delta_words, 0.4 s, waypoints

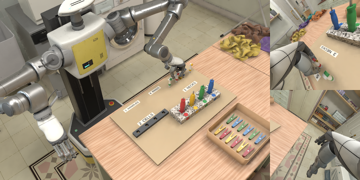R -322 827 491, 0 100 0, 57 0 -82, 104, tips 9 -10 133, 25 112 135, 7 113 135, -11 113 131. L 190 1014 1043, 0 100 0, -94 0 -34, 15, tips 15 -28 135, 17 -73 135, 7 -47 80, -11 -43 71. Base. Camera 1076, -4 73 68, 100 6 0

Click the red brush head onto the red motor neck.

R right 0 tipaway 0 L left 1 cw 1 close 9t501494500i500505500m500500500r500500500 B500500500
